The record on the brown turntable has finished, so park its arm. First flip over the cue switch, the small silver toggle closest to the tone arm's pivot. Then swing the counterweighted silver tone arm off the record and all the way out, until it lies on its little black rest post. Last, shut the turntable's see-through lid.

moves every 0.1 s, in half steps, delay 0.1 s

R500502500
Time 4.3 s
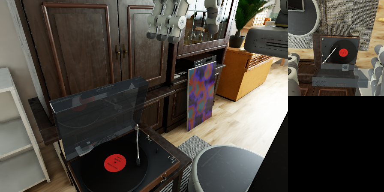C528 R527508350500600500423500437152t500408676i530590678m500590678r470590678e603400399

Rt500509504i500495502m500495502r500495502
Rt500540512i500476509m500476509r500476509
Rt500581510i500449513m500449513r500449513
Rt500612491i500436509m500436509r500436509
Rt500604474i500443502m500443502r500443502
Rt500569472
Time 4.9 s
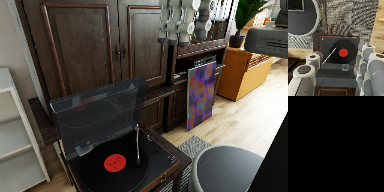C528 R527508349500600500423500437050t500474689i530547691m500547691r470547691e603400399

Rt500535480i500489499m500494500r500489499
Rt500519489i500497499m500492499r500497499
Rt500511492i500493490m500468486r500493490
Rt500492499i500493468m500471467r500493468
Rt500479501i500499451m500474448r500499451
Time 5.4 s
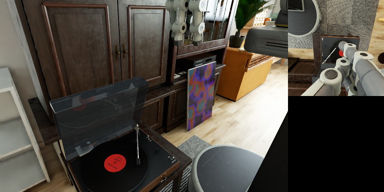C528 R527508349500600500423500437000t500522675i530511687m500536691r470511687e603400399

Rt500476502i500508456m500481452r500508456
Rt500477506i500511475m500481462r500511475
Rt500493499i500507492r500507492
Rt500494500i500504497r500504497
Rt500496500m500499495
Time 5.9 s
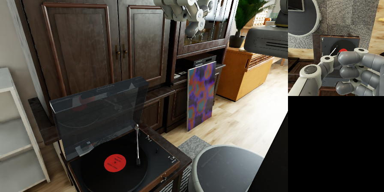C528 R527508349500600500423500437000t500502675i530513634m500517639r470513634e603400399

R500508504t500497502m500498495
R499516508500498500500m500498495
R496530518503494499500
R493548530503490499500m500499499
R491566541504484500500t500501500
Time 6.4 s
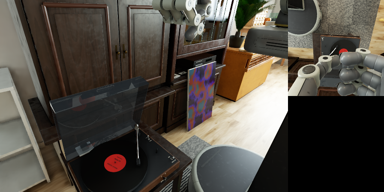C528 R527513352501600501425501434000t500499675i530514632m500516633r470514632e600401399

R490578550506478500500
R489586553506474500500m500499500
R490588556507472498500
R492588555509468499500
R491586554510466502500t500501501
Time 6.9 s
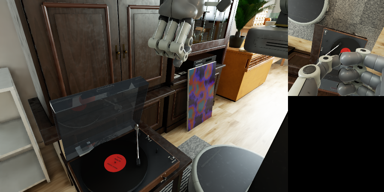C528 R524533365501600506440506420000t500499675i530514632m500515633r470514632e592405400

R493584553509466503500
R493582553509466503500
R493580553509466503500
R494580551509466503500
R495578549509466503500
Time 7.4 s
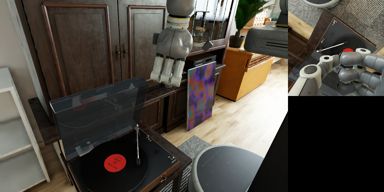C528 R522556380496599515469513406000t500500676i530514632m500514633r470514632e581413399

R495576549509466505500
R493576548508466507500e476530472
R493578548508466507500
R493578548508466507500
R492580550508466507500
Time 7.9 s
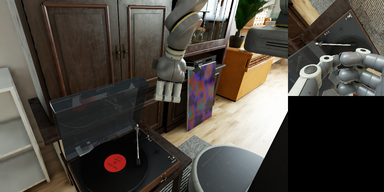C528 R520578394487597521501521402000t500500676i530514632m500514633r470514632e571423394

R492578550507468509500
R493574547505472508500
R493572542506472507500e506590381
R488574545505472508500e507608389
R483576547505472510500e499616416
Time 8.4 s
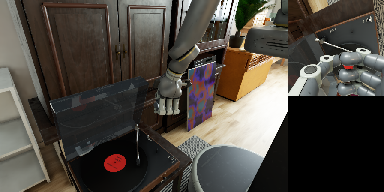C528 R519599408476595521528527408000t500500676i530514632m500514633r470514632e566443371

R481580551505472510500e490620447
R478586554503474510500e485628467
R477590551503476510500e485628482
R476588547503480510500e485618499
R478578541502486507500
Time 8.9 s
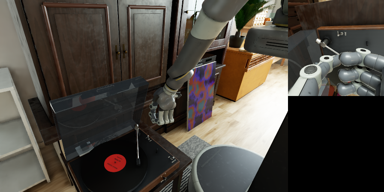C528 R514622421465592517548533419000t500500676i530514632m500514633r470514632e562478359

R480566531e490572515
R483548522499498502500
R489528513
R493512506
hold
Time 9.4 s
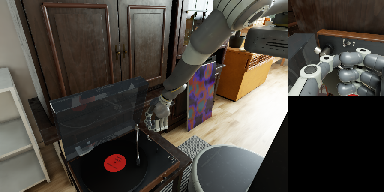C528 R509637429462591515553535423000t500500676i530514632m500514633r470514632e559497364

hold
hold
R499508504
R495516507
R489530513
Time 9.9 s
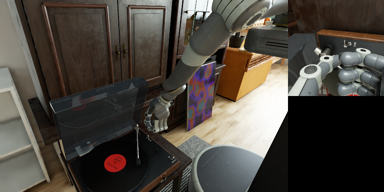C528 R509639430461591515553535422000t500500676i530514632m500514633r470514632e558498364

R484540515498500499500
R484546515
R487548512498498499500
R495544507
R499536502
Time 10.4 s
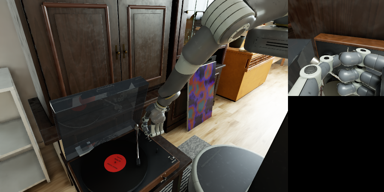C528 R505650434462592513554533422000t500500676i530514632m500514633r470514632e556506371

R501526496
R507520494
R509512488
R512506485
R512502485
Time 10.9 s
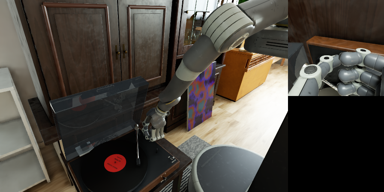C528 R506655432462592513554533422000t500500676i530514632m500514633r470514632e557512372

R514502486t500500499
R511502487
R510502489
hold
hold
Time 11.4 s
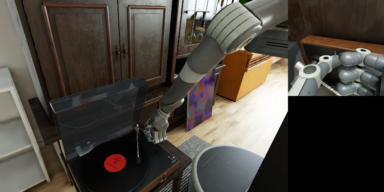C528 R509655428462592513554533422000t500499676i530514632m500514633r470514632e559512368

hold
R500494500t500502499
R498482499
R497462497t500503499
R494444493t500501500e494442487
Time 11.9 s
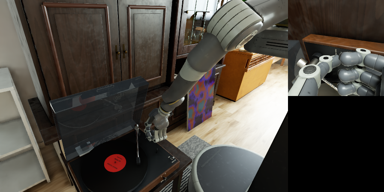C528 R509652428462592513554533422000t500500676i530514632m500514633r470514632e559510367

R487442482500500496500e489428496
R478448466496500492500e485418507
R468466448494498487500
R464484436495498483500
R468494443496498488500e461432575
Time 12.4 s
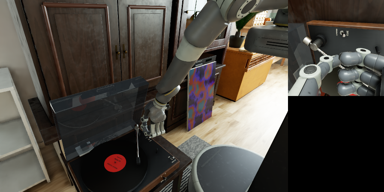C528 R504639419468594510556527422000t500500676i530514632m500514633r470514632e556492368

R475498459495498492500e464440585
R482500468495498492500e465456594
R484502468497498490500e468460610
R482500468496500492500e469472629
R479500465496498492500e476488640
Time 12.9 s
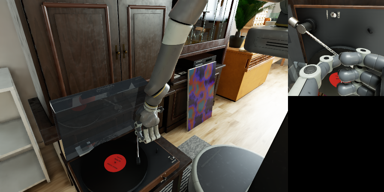C528 R498638407477597507560520422000t500500676i530514632m500514633r470514632e547480391

R474496461495498492500
R475498457495500490500
R477502453495500490500
R480514450495498492500
R482526457494498493500
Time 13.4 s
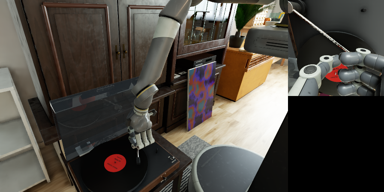C528 R491638396485599503561512422000t500500676i530514632m500514633r470514632e543484418

R491542471498500495500
R499548485499500497500
R503538492
R503522499
R502512501
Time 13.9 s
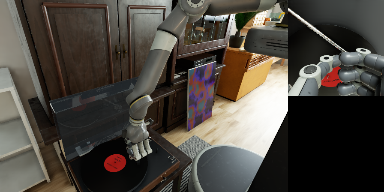C528 R489648390488599501562508422000t500500676i530514632m500514633r470514632e544498418

hold
R500502500
hold
R502502501
R506502500
R511502500
R515500499
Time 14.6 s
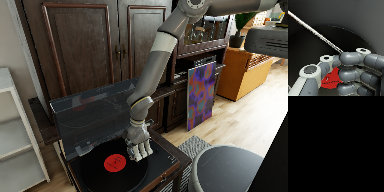C528 R490648390488599501562509422000t500500676i530514632m500514633r470514632e544498418

R522500499
R529502502
R535504504
R539502504
R544502508
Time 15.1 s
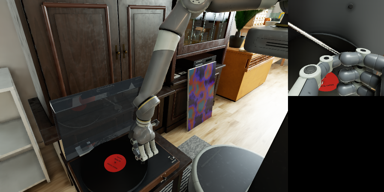C528 R497648390488599501562509422000t500500676i530514632m500514633r470514632e543493415

R547502511
R546502513
R544502514
R541502517
R536502518
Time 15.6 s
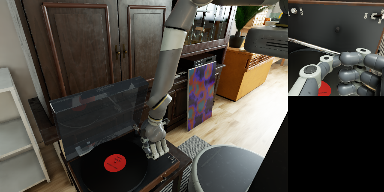C528 R510648394488599501562509422000t500500676i530514632m500514633r470514632e544485403

R529502515
R521502512
R517502511
R514502507
R512502507
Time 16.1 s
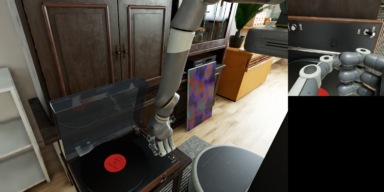C528 R516648397488599501562508422000t500500676i530514632m500514633r470514632e546484393

R508502507
R505502504
hold
hold
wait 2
R502504501
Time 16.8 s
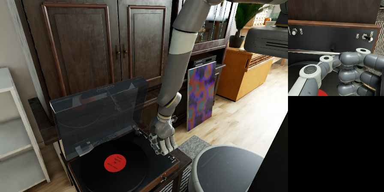C528 R518648398488599501562509422000t500500676i530514632m500514633r470514632e547484390

R504506501t500499500
hold
hold
R500494500
R495482496t500500501
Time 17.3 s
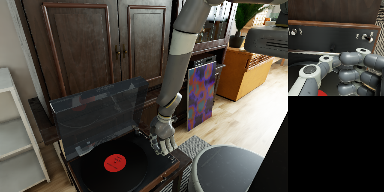C528 R518648398488599501562509422000t500500676i530514632m500514633r470514632e547484389

R488462493
R482442491
R482422497
R483408506t500500499
R484402509
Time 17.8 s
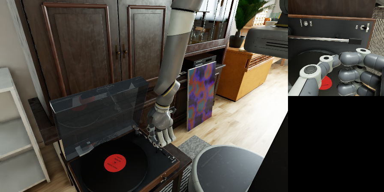C528 R514632397487599501562509422000t500500677i530514632m500514633r470514632e546471399

R484402509
R483402511
R483400511499500497500
R481402510498500495500
R481402510496500494500
